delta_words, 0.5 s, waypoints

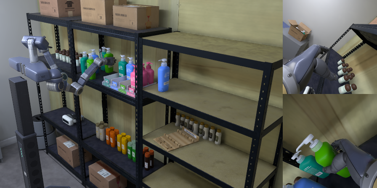R -310 682 2625, -23 22 95, 97 1 24, 80, tips 13 3 124, 20 98 125, 3 98 126, -13 96 121, -28 93 108. L -925 591 2748, 26 22 94, 96 0 -26, 96, tips 12 4 124, 22 -112 122, 4 -113 125, -13 -113 120, -30 -108 100. Base. Camera 1139, 0 37 93, 100 0 0

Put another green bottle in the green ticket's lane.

R right 1 up 20 near 71 cw 18 close 15t506542494i500470500m501487500r500493501l500500500 L left 1 away 1 tipaway 0t500500500i500499500m500500500r500500500l500500500 B500501500
